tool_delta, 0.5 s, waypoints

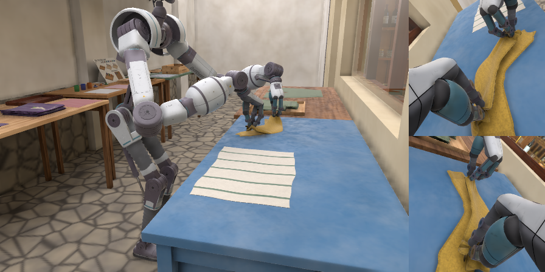R 231 395 1576, 1 100 0, 86 -1 50, 0, tips 21 42 153, 31 58 154, 6 59 154. L 382 391 1771, 0 100 0, -13 0 99, 0, tips 21 -46 154, 30 -65 156, 6 -62 155. Base. Camera 1272, 0 28 96, 100 2 0

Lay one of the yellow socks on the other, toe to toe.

R520492537500500500517t501492500i499521503m499523502 L520517541499500500512t500510499i500484501m500487499 B500500500
